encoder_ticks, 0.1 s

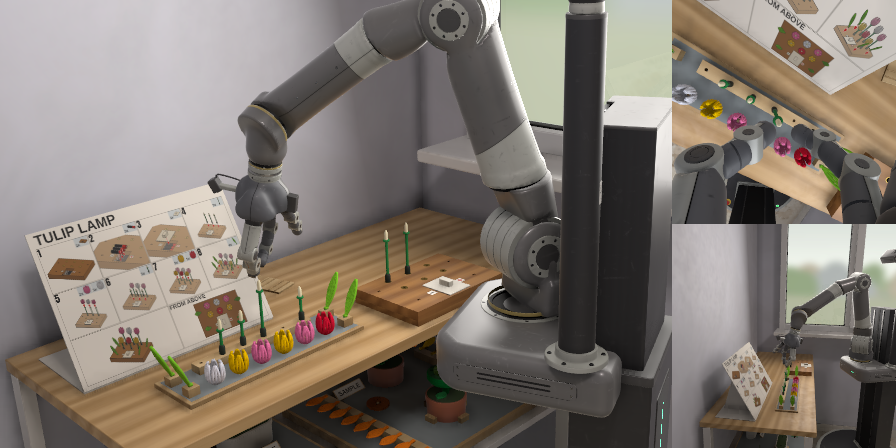R joints -46 11 -44 116 -10 50 69, 558 29 980, 22 -8 -97, 15 -98 11, 15, tips 0 -21 176, 30 125 157, 0 18 178, -30 125 157. Torso joints 676. Base. Camera -342 1381 1608, 45 -83 -33, -89 -46 -6
1521,2172,1553,3373,1934,2622,2838,15,0,-21,176,30,125,157,0,18,178,-30,125,157,676,0,0,2048

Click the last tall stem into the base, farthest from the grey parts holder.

1527,2178,1558,3381,1951,2602,2836,15,0,-20,176,30,124,158,0,17,178,-30,125,157,676,0,0,2048
